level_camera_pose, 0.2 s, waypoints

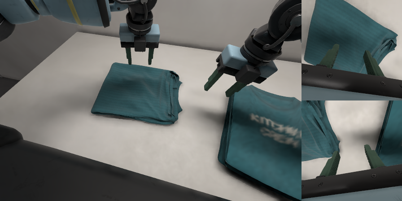R 204 295 252, -20 98 4, 96 20 -18, 60. L -39 294 386, -7 99 12, 100 6 7, 60. Base. Head 14 54. Camera 1231, 0 81 58, 100 0 0
R551574313480598504596520482060 L490573347493599512600506507060 B500500500 E500500

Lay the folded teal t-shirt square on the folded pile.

R552575319479598504596521483060 L488574341493599512594502534060
